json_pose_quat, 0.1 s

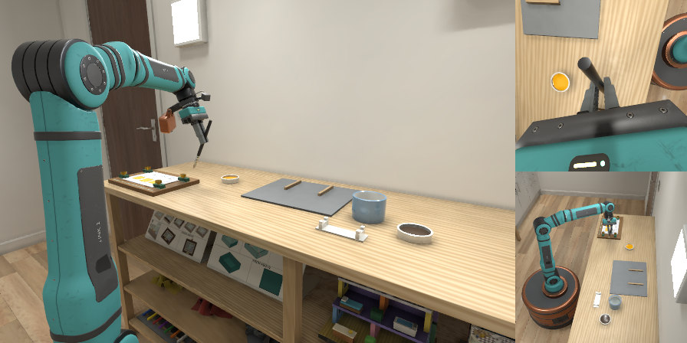R 520 356 1047, 19 -29 -94, -83 -55 0, 11. Base. Camera 36 -621 1180, 58 78 -23, 80 -60 -2
{"arm": {"position": [0.520, 0.356, 1.047], "rotation": [0.084, 0.867, -0.465, 0.156], "gripper": 0.011}, "base": [0.000, 0.000, 0.000]}

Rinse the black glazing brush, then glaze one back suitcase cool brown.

{"arm": {"position": [0.495, 0.425, 1.047], "rotation": [0.082, 0.868, -0.465, 0.153], "gripper": 0.000}}
